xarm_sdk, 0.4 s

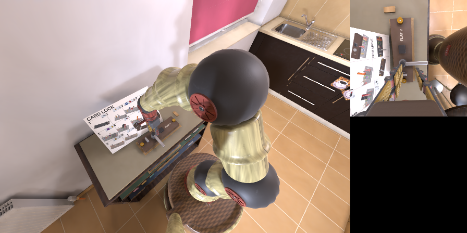R 409 93 182, 3 1 -100, -98 -22 -3, 38. Base. Camera 36 159 905, 47 -26 -84, -49 -87 0
arm.set_servo_cartesian([409.1, 92.9, 182.1, -178.1, -0.1, -77.4])
arm.set_gripper_position(245)
base.move(0.0, 0.0, 0.0)

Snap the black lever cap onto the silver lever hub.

arm.set_servo_cartesian([371.5, 83.4, 213.5, -179.5, -0.2, -77.4])
